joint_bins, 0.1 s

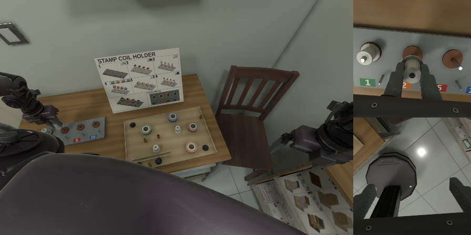R joints -35 129 36 131 -65 19 158, 372 -241 293, 0 0 -100, 0 -100 0, 110. L joints 50 94 -95 63 -49 21 -78, 228 714 82, 0 0 -100, 58 -82 0, 22. Torso joints 850. Base. Head 22 58. Camera 118 28 726, 49 20 -85, 38 -93 0

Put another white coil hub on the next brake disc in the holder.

128 128 128 128 128 128 128 255 128 127 128 127 129 128 128 0 128 128 128 128 128 128
